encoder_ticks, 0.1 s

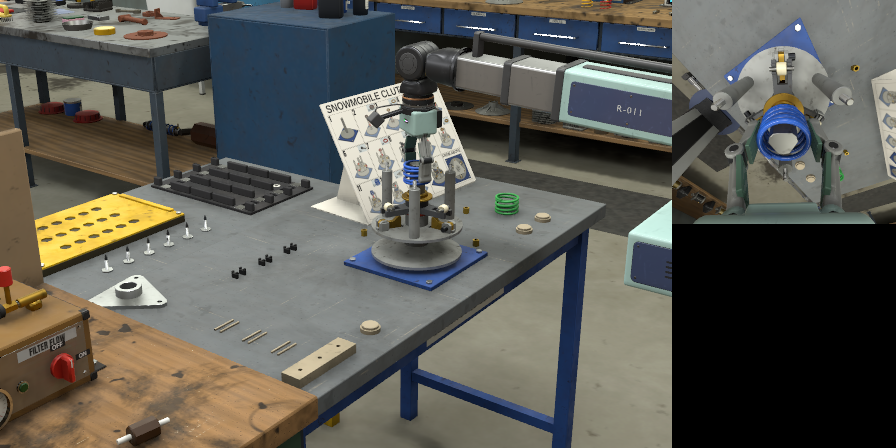R joints 0 93 86 86 0 -93 120, 681 0 198, 0 0 -100, 86 -50 0, 57. Torso joints 701. Base. Camera -333 1516 795, 59 -72 -36, -78 -62 -2
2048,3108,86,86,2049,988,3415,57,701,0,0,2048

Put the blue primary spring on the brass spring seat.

2048,3086,85,85,2049,1011,3416,44,701,0,0,2048
